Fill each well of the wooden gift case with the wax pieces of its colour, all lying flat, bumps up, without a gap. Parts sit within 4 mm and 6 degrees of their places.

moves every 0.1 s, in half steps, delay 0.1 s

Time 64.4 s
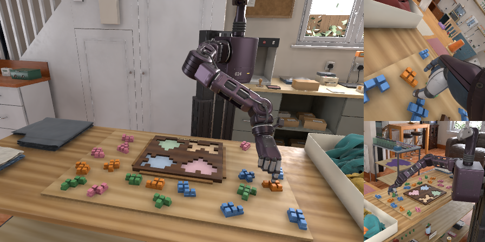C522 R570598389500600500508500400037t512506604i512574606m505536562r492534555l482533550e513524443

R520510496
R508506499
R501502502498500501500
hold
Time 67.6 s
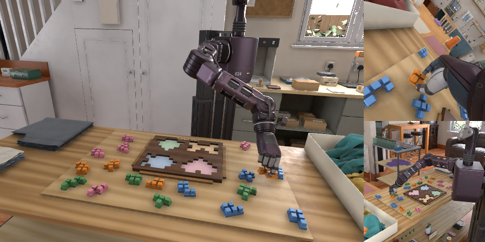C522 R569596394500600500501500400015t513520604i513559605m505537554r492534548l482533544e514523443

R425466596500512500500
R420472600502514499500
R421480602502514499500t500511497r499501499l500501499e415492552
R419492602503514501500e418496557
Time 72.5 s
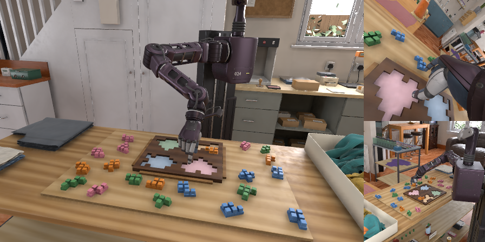C522 R509593402500600500467500405039t513504604i512575605m505537562r492534555l482533549e474520470

R426512383501512502500
R430518386499512503500
R437524398499510503500
R449524417498508501500
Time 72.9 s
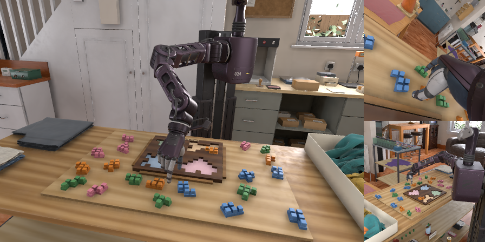C522 R494595379500600501460501408039t513504604i512575605m505537562r492534556l482532550e482521460

R462522440498506501500
R474518457
R487514479499502503500
R497510493
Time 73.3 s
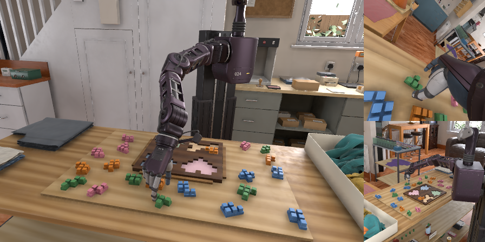C522 R487599368501600500457500410039t513504604i512575605m505537562r492534556l482532550e495527452

R501506502
hold
hold
hold
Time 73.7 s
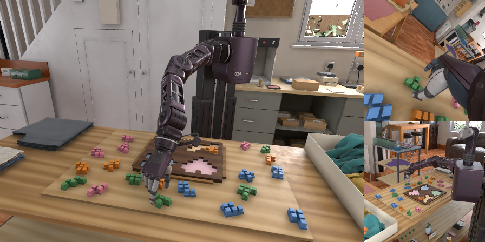C522 R487601367500600500457500410039t513504604i512575605m505537562r492534556l482532550e497530451

hold
hold
R504496505
hold
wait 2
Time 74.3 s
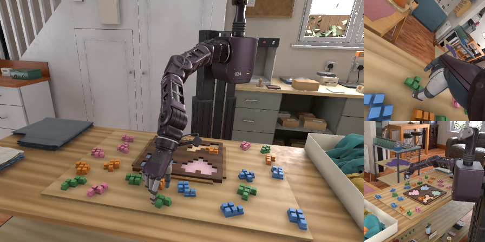C522 R487600367500600500457500410039t513504604i512575605m505537562r492534556l482532550e497529451

R502508504t500506500i501494500
R502518504t500512500i501488500
R503524503t500512500i500488500
R502522504t500511500i500488500
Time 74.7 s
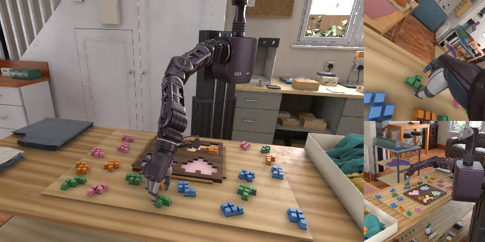C522 R487603367500600500457500410028t513511604i513567605m505537562r492534556l482532550e498531451

R502516504t500508500i500495500
R502508504t500507500i500495500
R503502503t500498500i500499500
Rt500502499i500494499r500500499l500500499
